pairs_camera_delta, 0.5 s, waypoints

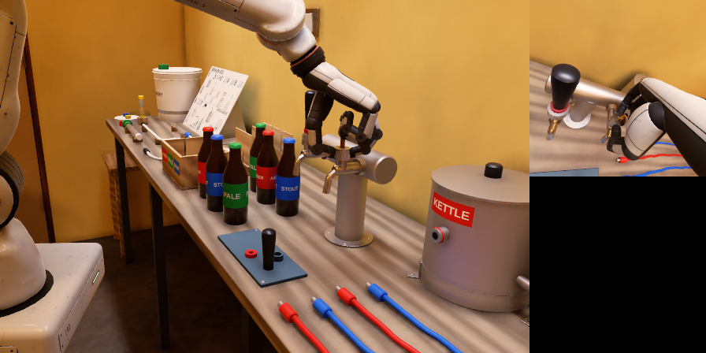R 153 -34 926, -1 95 32, 100 -1 8, 13, tips 23 42 154, 26 88 156, 9 64 89, -15 61 79, -31 59 72. Base. Camera 467, 1 -95 -31

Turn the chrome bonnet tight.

position x=-4 y=+1 z=+0 rotation rx=-1.2 ry=+39.7 rz=+13.2 grip=-13 thumb thumb_x=+3 thumb_y=+16 thumb_z=-6 index index_x=+3 index_y=-16 index_z=-7 middle middle_x=+0 middle_y=-1 middle_z=+1 ring ring_x=+0 ring_y=+1 ring_z=+0 little little_x=+1 little_y=+0 little_z=+0 | base forward=-1 left=+0 turn_left=+0.0
